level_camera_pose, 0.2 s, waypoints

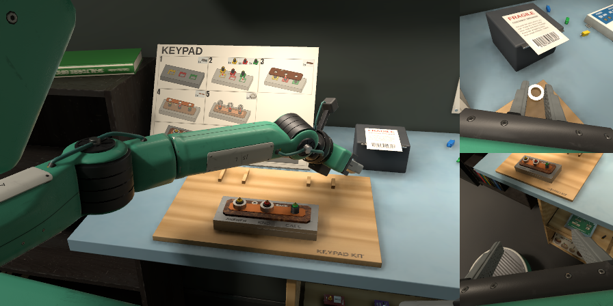R 222 339 323, -37 68 63, 88 4 48, 110. L 256 471 823, 69 57 44, 53 0 -85, 24. Camera 523, -2 46 89, 100 3 0
R555585331463568563588504548110 L564618456569557544553500415024

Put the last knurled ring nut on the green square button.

R555585331463568563588503548110 L560610451569558544553500415000
